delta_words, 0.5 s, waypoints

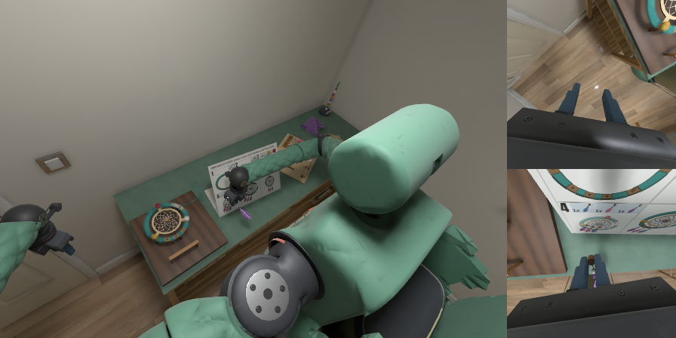R 65 984 593, 0 100 0, 68 0 73, 12. L -498 844 275, 0 100 0, 98 0 -19, 42. Base. Camera 1130, 12 76 64, 99 -16 0

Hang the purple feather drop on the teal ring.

R left 168 up 8 near 108 cw 5 close 12 L right 0 B500500500
